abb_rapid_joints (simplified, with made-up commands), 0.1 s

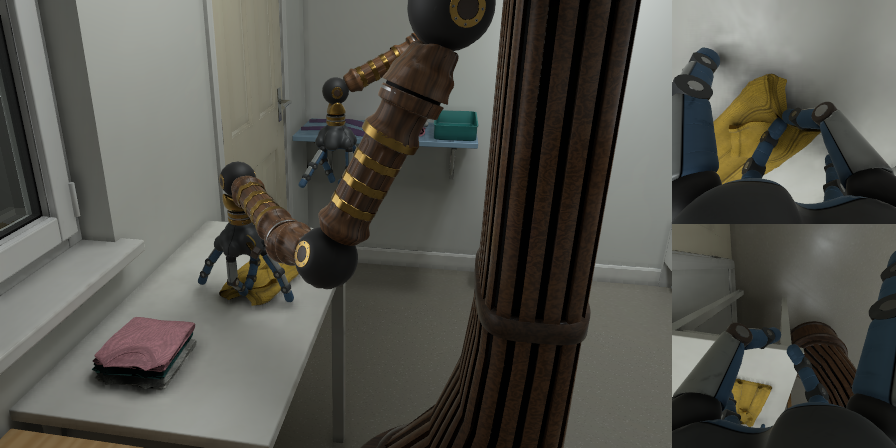R joints 98 83 -121 110 71 -64 -126, 412 -610 929, -1 0 -100, -81 58 1, 20, tips 0 -20 179, 146 0 158, 0 20 179, -146 0 158. L joints 24 23 -73 93 22 -99 -48, 536 -40 823, 0 0 -100, 17 98 0, 0, tips 0 10 175, 116 0 177, 0 -8 173, -124 0 174. Torso joints 509. Base. Camera 85 1178 1521, 17 -91 -38, -98 -18 -1
T_ROB_R: MoveAbsJ [98.2,82.9,-121.3,109.7,71.2,-63.8,-126.5], v10, fine, tool0;
T_ROB_R: g_MoveTo 19.9;
T_ROB_R: Set_thumb [0.0,-19.8,178.7];
T_ROB_R: Set_index [145.9,0.0,157.7];
T_ROB_R: Set_middle [0.2,19.8,178.9];
T_ROB_R: Set_ring [-146.0,0.1,157.5];
T_ROB_L: MoveAbsJ [23.7,23.0,-73.2,92.9,22.3,-98.9,-48.1], v10, fine, tool0;
T_ROB_L: g_MoveTo 0.0;
T_ROB_L: Set_thumb [0.0,10.4,174.6];
T_ROB_L: Set_index [115.9,0.1,177.1];
T_ROB_L: Set_middle [0.0,-7.8,173.3];
T_ROB_L: Set_ring [-123.7,0.0,173.6];
Set_torso [509.0];
Set_base [0.0,0.0,0.0];

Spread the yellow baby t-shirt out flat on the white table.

T_ROB_R: Set_thumb [0.0,-20.4,178.6];
T_ROB_R: Set_middle [0.3,19.7,178.9];
T_ROB_R: Set_ring [-146.3,0.1,157.8];
T_ROB_L: MoveAbsJ [23.4,23.3,-72.9,93.8,22.6,-100.0,-47.8], v50, fine, tool0;
T_ROB_L: Set_thumb [0.0,-6.6,163.1];
T_ROB_L: Set_index [115.8,0.1,177.1];
T_ROB_L: Set_middle [0.0,16.8,154.6];
T_ROB_L: Set_ring [-119.5,0.0,175.8];
Set_base [0.1,0.0,0.0];
